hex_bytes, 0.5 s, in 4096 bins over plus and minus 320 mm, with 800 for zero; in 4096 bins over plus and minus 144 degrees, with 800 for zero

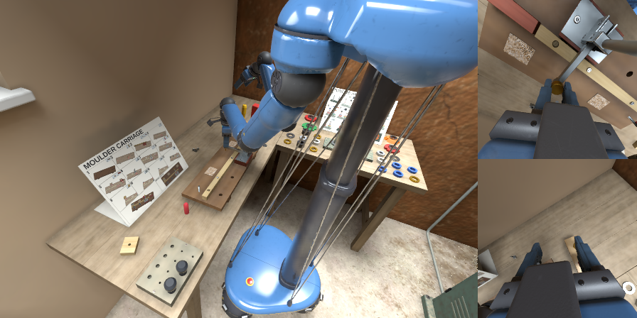R 50 469 1253, -44 76 47, 73 0 68, 66. L -15 700 997, 0 100 0, 4 0 -100, 24. Base. Camera 814, 5 63 78, 100 -8 0

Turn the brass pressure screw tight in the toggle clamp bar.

8008008008008008004BE804800802802802B2FFFF800800800
